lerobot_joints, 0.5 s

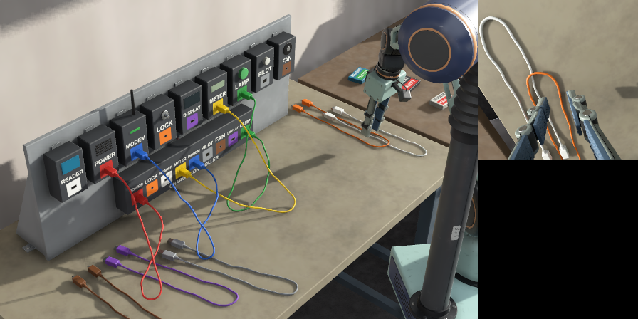R joints -3 47 -1 77 8 48 -40, 665 49 62, 14 10 -99, -61 79 -1, 32. Torso joints 369. Base. Camera -1042 616 1209, 81 -9 -58, -12 -99 0
{"j1.pos": -2.6, "j2.pos": 47.0, "j3.pos": -0.8, "j4.pos": 76.9, "j5.pos": 7.8, "j6.pos": 48.1, "j7.pos": -40.5, "grip.pos": 23, "t1.pos": 369.3, "forward.pos": 0.0, "left.pos": 0.0, "turn_left.pos": 0.0}

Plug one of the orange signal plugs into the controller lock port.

{"j1.pos": -2.7, "j2.pos": 49.9, "j3.pos": -0.6, "j4.pos": 77.9, "j5.pos": 8.6, "j6.pos": 43.4, "j7.pos": -39.3, "grip.pos": 19, "t1.pos": 369.3, "forward.pos": 0.0, "left.pos": 0.0, "turn_left.pos": 0.0}
